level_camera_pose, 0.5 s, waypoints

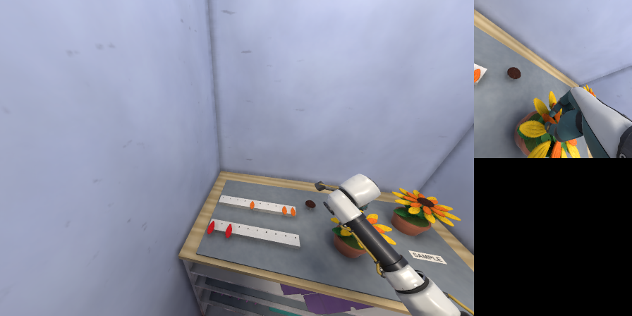R 422 502 400, 17 98 -12, 57 0 82, 4, tips 15 33 125, 16 60 126, 7 44 67, -10 42 60, -21 40 54. Base. Head -10 31. Camera 678, 0 53 85, 100 0 0
R605626350517598488557500582004t500500500i500500500m500500500r500500500l500500500 B500500500 E500500

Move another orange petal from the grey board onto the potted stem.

R605625350518598488557500582016t500491500i499509499m500499503r500500502l500499502 E504500
